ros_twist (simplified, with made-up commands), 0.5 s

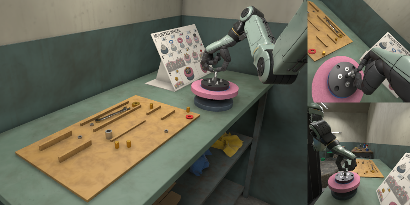R 662 -294 136, 0 0 -100, 86 51 0, 0, tips 22 40 129, 25 67 131, 8 52 81, -13 50 72. Base. Camera -116 556 493, 75 -52 -41, -57 -83 0

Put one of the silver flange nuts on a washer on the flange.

twist: {linear: {x: 0.004, y: 0.001, z: -0.028}, angular: {x: 0.14, y: 0.04, z: -0.01}}
gripper: {position: 0.000}
thumb: {thumb_x: 0.000, thumb_y: 0.000, thumb_z: 0.000}
index: {index_x: 0.000, index_y: 0.000, index_z: 0.000}
middle: {middle_x: 0.000, middle_y: 0.000, middle_z: 0.000}
ring: {ring_x: 0.000, ring_y: 0.000, ring_z: 0.000}
cmd_vel: {linear: {x: 0.000, y: 0.000}, angular: {z: 0.000}}
